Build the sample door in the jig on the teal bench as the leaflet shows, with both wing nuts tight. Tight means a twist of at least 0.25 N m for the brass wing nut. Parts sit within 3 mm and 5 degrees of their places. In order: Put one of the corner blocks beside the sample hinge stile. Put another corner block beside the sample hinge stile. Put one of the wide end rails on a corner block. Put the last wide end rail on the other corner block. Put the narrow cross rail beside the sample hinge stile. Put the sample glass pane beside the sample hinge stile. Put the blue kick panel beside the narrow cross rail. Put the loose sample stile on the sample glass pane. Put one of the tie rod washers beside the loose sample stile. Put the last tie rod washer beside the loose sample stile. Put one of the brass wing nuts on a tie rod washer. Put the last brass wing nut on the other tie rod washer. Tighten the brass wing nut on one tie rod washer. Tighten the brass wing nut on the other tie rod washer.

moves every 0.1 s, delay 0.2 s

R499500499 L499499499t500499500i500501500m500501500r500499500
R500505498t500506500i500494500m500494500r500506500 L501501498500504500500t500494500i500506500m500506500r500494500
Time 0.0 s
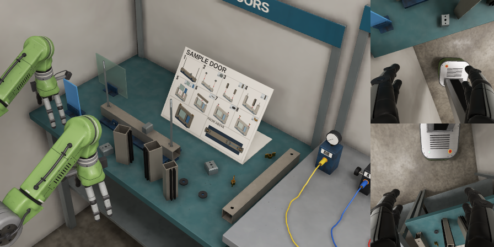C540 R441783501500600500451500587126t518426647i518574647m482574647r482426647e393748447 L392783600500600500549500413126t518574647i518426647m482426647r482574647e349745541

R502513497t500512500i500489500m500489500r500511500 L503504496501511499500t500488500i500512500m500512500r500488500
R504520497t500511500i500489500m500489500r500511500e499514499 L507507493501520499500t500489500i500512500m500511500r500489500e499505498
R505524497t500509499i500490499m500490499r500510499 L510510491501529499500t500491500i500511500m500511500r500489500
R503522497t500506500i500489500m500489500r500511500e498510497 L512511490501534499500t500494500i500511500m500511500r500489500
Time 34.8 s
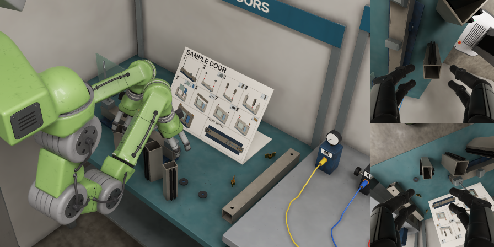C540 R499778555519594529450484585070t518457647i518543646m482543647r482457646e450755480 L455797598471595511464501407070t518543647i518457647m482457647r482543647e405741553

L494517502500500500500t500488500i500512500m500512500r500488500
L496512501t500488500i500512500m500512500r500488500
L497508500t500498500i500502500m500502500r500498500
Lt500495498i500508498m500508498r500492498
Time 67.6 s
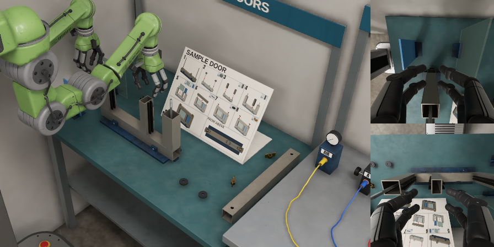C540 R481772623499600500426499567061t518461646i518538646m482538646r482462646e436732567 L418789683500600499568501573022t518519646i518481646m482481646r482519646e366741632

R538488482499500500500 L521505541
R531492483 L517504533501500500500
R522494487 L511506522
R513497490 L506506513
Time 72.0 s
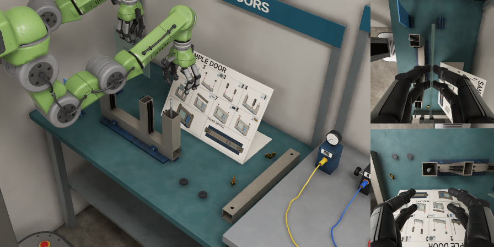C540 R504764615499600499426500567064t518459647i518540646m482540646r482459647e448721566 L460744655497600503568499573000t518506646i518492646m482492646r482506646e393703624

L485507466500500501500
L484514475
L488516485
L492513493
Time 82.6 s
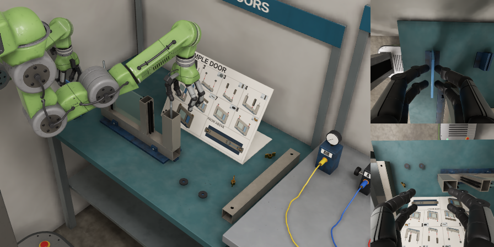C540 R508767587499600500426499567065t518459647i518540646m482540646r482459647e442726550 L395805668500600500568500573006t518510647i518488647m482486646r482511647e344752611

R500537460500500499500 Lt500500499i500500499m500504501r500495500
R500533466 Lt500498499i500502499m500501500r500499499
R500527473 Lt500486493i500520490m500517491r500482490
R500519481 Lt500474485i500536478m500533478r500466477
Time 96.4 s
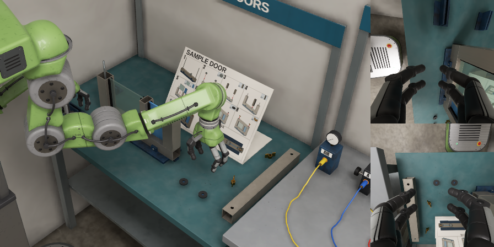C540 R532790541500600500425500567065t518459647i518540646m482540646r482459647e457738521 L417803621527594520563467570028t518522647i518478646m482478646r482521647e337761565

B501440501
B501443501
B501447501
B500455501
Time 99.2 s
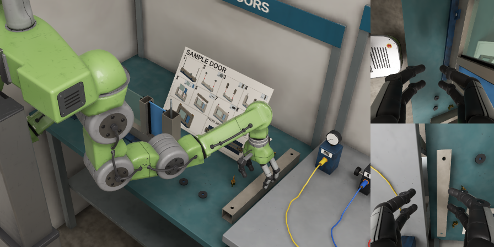C540 R567807548516599500428511569065t518459647i518540646m482540646r482459647e493746504 L445803595527594521562467571028t518522647i518478646m482478646r482521647e368761536

R504529534506501485500
R505528525505501488500
R506523515504501492500
R504518507
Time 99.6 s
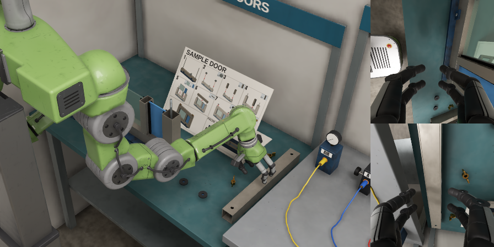C540 R570819561533594506432520571065t518459647i518540646m482540646r482459647e490753508 L445803595527594521562467571028t518522647i518478646m482478646r482521647e368761536

R503510503502500498500
hold
hold
hold
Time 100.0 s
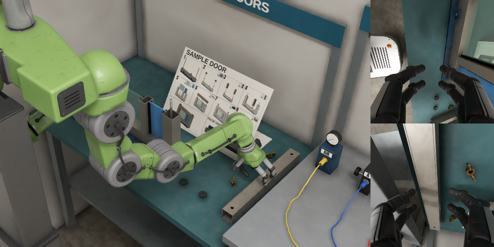C540 R571822562536593508433520571065t518459647i518540646m482540646r482459647e490755509 L445803595527594521562467571028t518522647i518478646m482478646r482521647e368761536

hold
hold
R501500499
hold
hold
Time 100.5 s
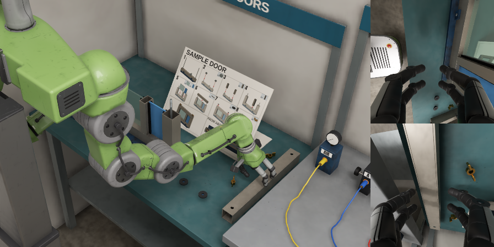C540 R572822562536593508433520571065t518459647i518540646m482540646r482459647e490755508 L445803595527594521562467571028t518522647i518478646m482478646r482521647e368761536

R500500500i500500501m500500501
R503508501t500506500i500494501m500494501r500506500
R506516501t500512500i500488500m500488500r500512500
R506519501t500512500i500488500m500488500r500512500
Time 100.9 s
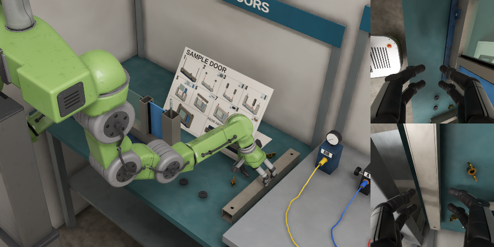C540 R572824562536593508433520571062t518461647i518539647m482539647r482460647e491755509 L445803595527594521562467571028t518522647i518478646m482478646r482521647e368761536

R506517501t500513500i500488500m500488500r500512500
R503513501t500504499i500496499m500496499r500504499
R502508500t500513495i500481493m500481493r500520493
R500505499t500525489i500463483m500463483r500537483
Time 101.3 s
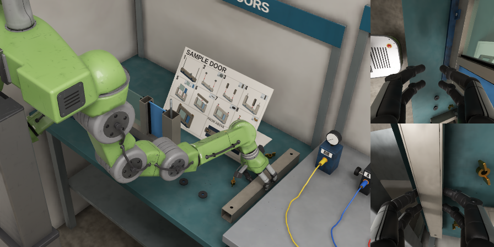C540 R575831563536593508433520571042t518471647i518528647m482528647r482471647e494754511 L445803595527594521562467571028t518522647i518478646m482478646r482521647e368761536

R500503499t500533485i500455476m500455476r500546476
Rm500457477r500545476
R499501499t500531486i500457478m500457478
R496492498r500544477
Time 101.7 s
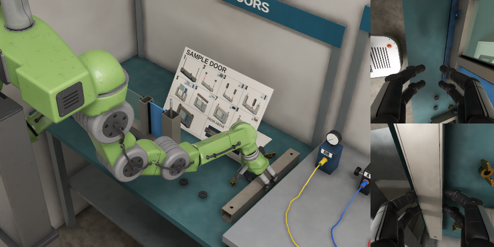C540 R575831563536593508433519571038t518473646i518527645m482527645r482472646e495754511 L445803595527594521562467571028t518522647i518478646m482478646r482521647e368761536

R492481497
R483465496
R474456494e475498485 Le500501500
R465450493500500499500
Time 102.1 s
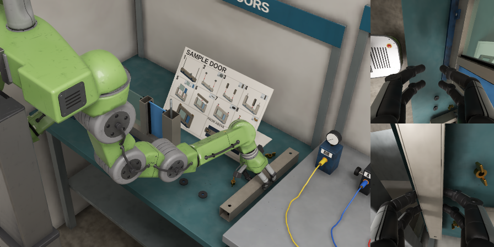C540 R571823562535593508433519571038t518473646i518527645m482527645r482473646e490755509 L446803595527594521562467571028t518522647i518478646m482478646r482521647e368761536

R463450495500499499500
R463452498500496500500
R463454500500492500500
R463454503499488500500
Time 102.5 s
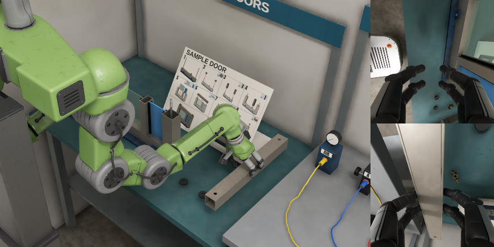C540 R556804560536593510430520569038t518473646i518527645m482527645r482473646e479754502 L445803594527594521562467571028t518522647i518478646m482478646r482521647e368761536

R462454505499484500500
R462454509500482500500
R461456511500481500500
R462458515500480500500
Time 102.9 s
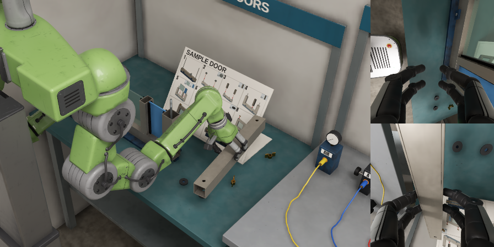C540 R542789562534593516418520554038t518473646i518527645m482527645r482473645e471751497 L445803595527594521562467571028t518522647i518478646m482478646r482521647e368761536

R464461518500480500500
R465464521500480501500
R465466523500480501500
R466468525500480500500
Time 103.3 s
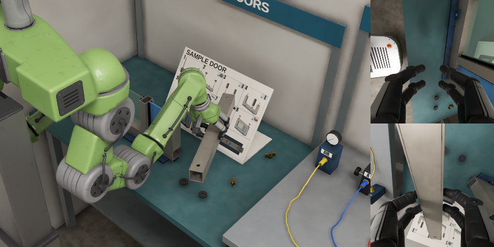C540 R527775570528593524407520529038t518473645i518527645m482527645r482473645e468746497 L445803595527594521562467571028t518522647i518478646m482478646r482521647e368761536

R466470526500480500500e502493516
R466472528501480500500 Le500499500
R466475530501480500500
R466477531501480500500
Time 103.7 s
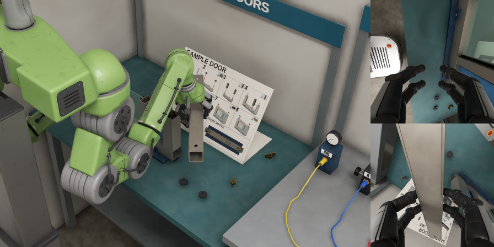C540 R513764581520593531402520502038t518473645i518527645m482527645r482473645e469743502 L445803595527594521562467571028t518522647i518478646m482478646r482521647e368761536

R465482531500481501500
R465484533500481501500
R464487535501480500500
R462491536501480500500
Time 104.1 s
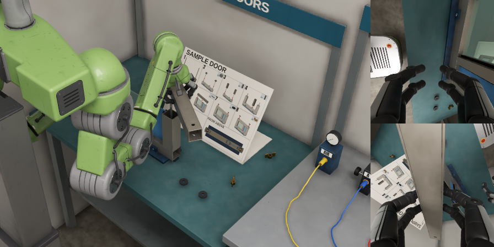C540 R497756597509593535406520471038t518473645i518527645m482527645r482473645e469737511 L445803595527594521562467571028t518522647i518478646m482478646r482521647e368761536

R461494537501480500500
R461497538501481500500
R461501538501482500500
R461504537501483501500
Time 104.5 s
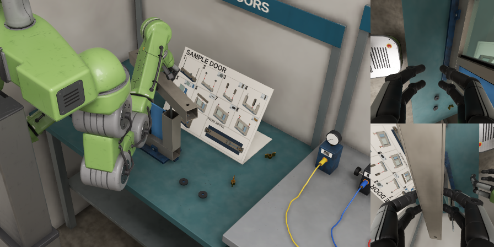C540 R483755611500593536416520449038t518473645i518527645m482527645r482473645e467733522 L445803595527594521562467571028t518522647i518478646m482478646r482521647e368761536

R463507535501485501500
R469508530502491500500
R475509523502496500500
R483508515
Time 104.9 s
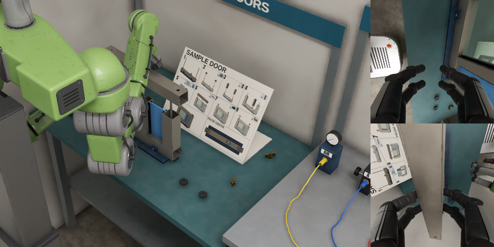C540 R468759626493594535428519433038t518473645i518527645m482527645r482473645e464730534 L445803595527594521562467571028t518522647i518478646m482478646r482521647e368761536

R490506508
R496503502
hold
Rt500530487i500456477m500456477
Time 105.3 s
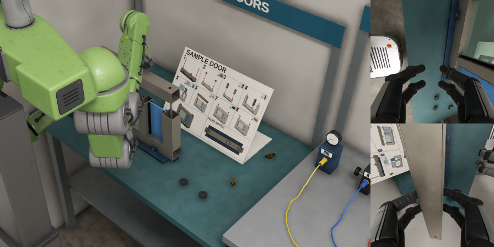C540 R463762632492593535429520432038t518473645i518527645m482527645r482473645e462731537 L445803595527594521562467571028t518522647i518478646m482478646r482521647e368761536

hold
hold
hold
hold
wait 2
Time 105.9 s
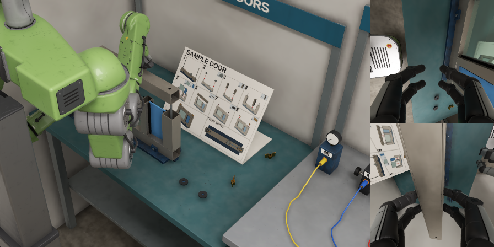C540 R463762631492593536429520432038t519473645i518527645m482527645r482473645e462731537 L445803595527594521562467571028t518522647i518478646m482478646r482521647e368761536

R501497498499500501500
R502497499498499502500
R503499500498499502500
R501502499499499501500
R500503498
R500503497
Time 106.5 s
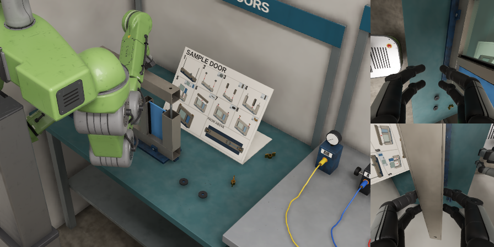C540 R464763632490594533429517431038t519473645i518527645m482527645r482473645e463730538 L445803595527594521562467571028t518522647i518478646m482478646r482521647e368761536

R500503498
R500503498
R500503498
R500502498
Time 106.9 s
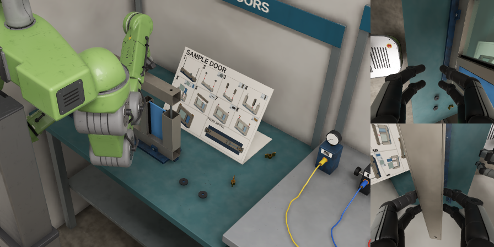C540 R464765632490594533430517431038t519473645i518527645m482527645r482473645e463731538 L445803595527594521562467571028t518522647i518478646m482478646r482521647e368761536

R500503498
R500503498
R500503498
R500503498
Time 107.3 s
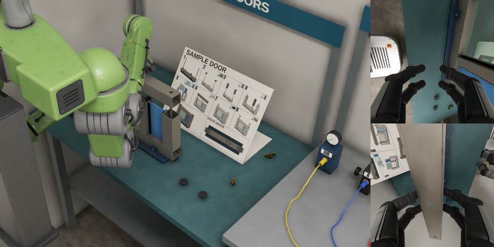C540 R464768632490594533430517431038t519473645i518527645m482527645r482473645e463732537 L445803595527594521562467571028t518522647i518478646m482478646r482521647e368761536

R500503498
R500503498
R500503498
R500503498
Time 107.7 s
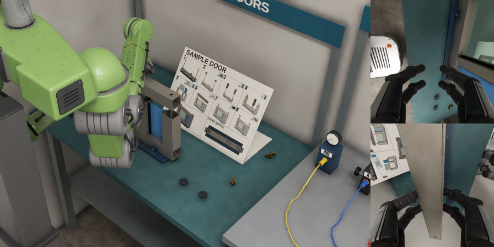C540 R464770632490594533429517431038t519473645i518527645m482527645r482473645e463733537 L445803595527594521562467571028t518522647i518478646m482478646r482521647e368761536

R500503498
R500503498
R500503498
R500503498
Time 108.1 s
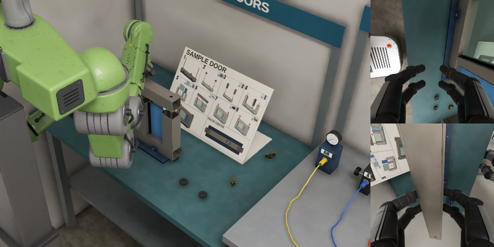C540 R464772632490594533430517431038t519473645i518527645m482527645r482473645e463734537 L445803595527594521562467571028t518522647i518478646m482478646r482521647e368761536

R500503498
R500503498
R500503498
R500503498
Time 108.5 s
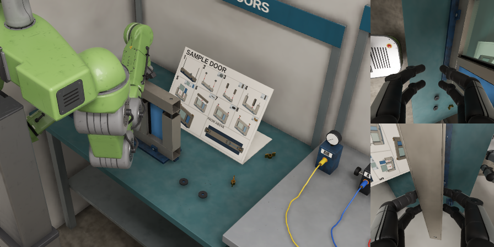C540 R464775632490594533430517431038t519473645i518527645m482527645r482473645e463735536 L445803595527594521562467571028t518522647i518478646m482478646r482521647e368761536

R500503498
R500503498
R500503498
R500503498
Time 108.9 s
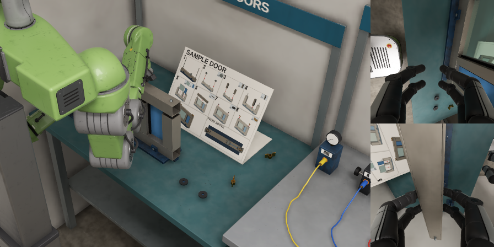C540 R464777632490594533429517431038t519473645i518527645m482527645r482473645e463737536 L445803595527594521562467571028t518522647i518478646m482478646r482521647e368761536

R500503498
R500503498
R500501498
hold
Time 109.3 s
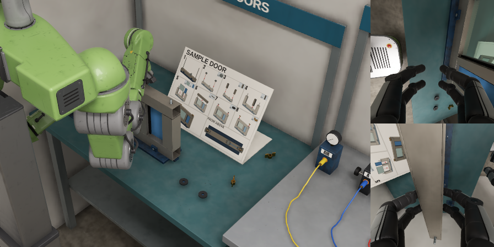C540 R464779632490594533430517431038t519473645i518527645m482527645r482473645e463738536 L445803595527594521562467571028t518522647i518478646m482478646r482521647e368761536

hold
R500500498t500516495i500475491m500475491r500524492
R500499498t500501500i500499500m500499500r500501500
Rt500499500i500501500m500501500r500499500
R501498497t500499500i500501500m500501500r500499500
R501490495t500499500i500501500m500501500r500499500
R503481491t500498500i500502500m500502500r500499500
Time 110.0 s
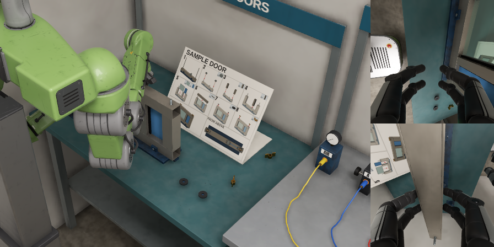C540 R464779631490594533430517431043t519470646i518530646m482529646r482470646e463738536 L445803595527594521562467571028t518522647i518478646m482478646r482521647e368761536

R506475482499502501500t500493500i500507500m500507500r500493500
R510476473497505501500t500492500
R514480463496508501500t500495501m500505501
R518486454495510501500t500499501i500502501r500498501
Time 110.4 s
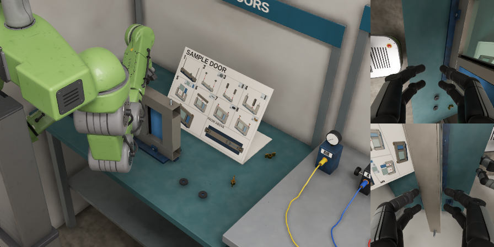C540 R467770624490594532426515434056t519463646i518535646m482535646r482464646e464736532 L445803595527594521562467571028t518522647i518478646m482478646r482521647e368761536

R521492450494511501500
R523495450494511501500t500501500
R524499450494511501500
R525502450494512501500
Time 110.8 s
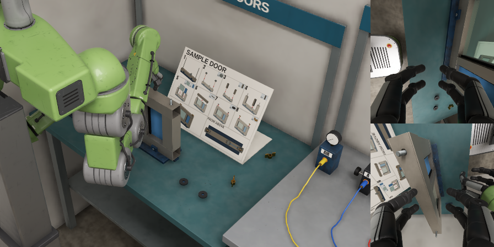C540 R474766606493596528418511444058t519463647i518537647m482537647r482463647e465738519 L445803595527594521562467571028t518522647i518478646m482478646r482521647e368761536

R527505452493513501500
R529509455493513501500
R532516460493513500500
R534524464493513500500
